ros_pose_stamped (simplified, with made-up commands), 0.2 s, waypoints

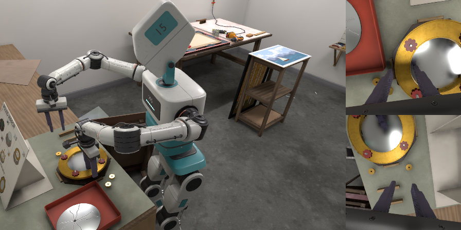R 557 -228 160, 0 0 -100, 99 -11 0, 42. L 451 27 63, 0 0 -100, 25 -97 0, 56. Base. Camera 533 903 969, -41 -72 -56, -89 45 7
right_pose: {position: {x: 0.5570, y: -0.2280, z: 0.1601}, orientation: {x: 0.744, y: 0.668, z: 0.002, w: 0.001}}
right_gripper: {position: 0.0424}
left_pose: {position: {x: 0.4513, y: 0.0267, z: 0.0630}, orientation: {x: -0.992, y: -0.124, z: -0.001, w: 0.001}}
left_gripper: {position: 0.0557}
base: {forward: 0.0000, left: 0.0000, turn_left: 0.000}

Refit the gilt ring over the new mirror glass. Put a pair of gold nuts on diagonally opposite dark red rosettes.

right_pose: {position: {x: 0.5621, y: -0.2204, z: 0.1495}, orientation: {x: 0.686, y: 0.728, z: 0.002, w: 0.001}}
left_pose: {position: {x: 0.4508, y: 0.0269, z: 0.0795}, orientation: {x: -0.992, y: -0.124, z: -0.001, w: 0.001}}
base: {forward: -0.0001, left: 0.0000, turn_left: 0.000}
